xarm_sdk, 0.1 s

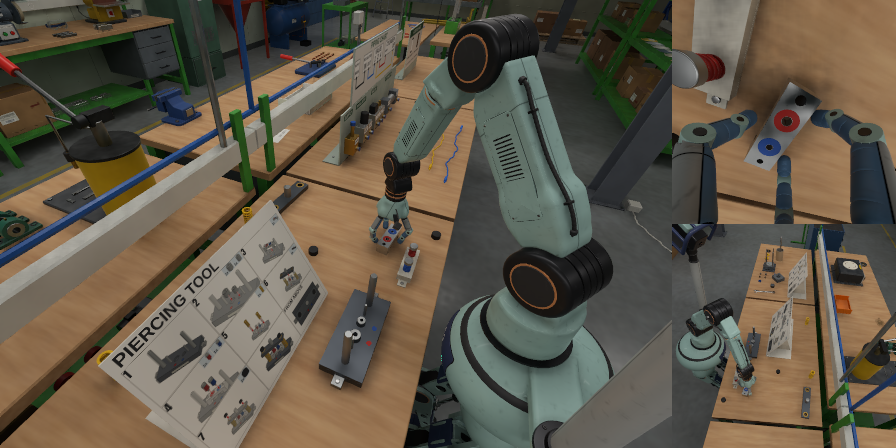R 311 -269 31, 0 -1 -100, 99 -15 0, 69, tips 0 -43 147, 37 21 147, -37 21 147. Base. Camera 212 471 704, 26 -71 -66, -93 -37 4
arm.set_servo_cartesian([311.0, -269.4, 30.9, 179.8, 0.4, 81.4])
arm.set_gripper_position(414)
arm.move_thumb(0.0, -42.8, 147.0)
arm.move_index(37.0, 21.3, 146.8)
arm.move_middle(-36.6, 21.4, 146.6)
base.move(0.0, 0.0, 0.0)

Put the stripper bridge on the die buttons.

arm.set_servo_cartesian([310.9, -269.4, 30.4, 179.8, 0.4, 81.4])
arm.set_gripper_position(399)
arm.move_thumb(0.0, -39.9, 147.0)
arm.move_index(34.6, 19.9, 146.8)
arm.move_middle(-34.7, 20.0, 146.6)
base.move(-0.1, 0.0, 0.0)
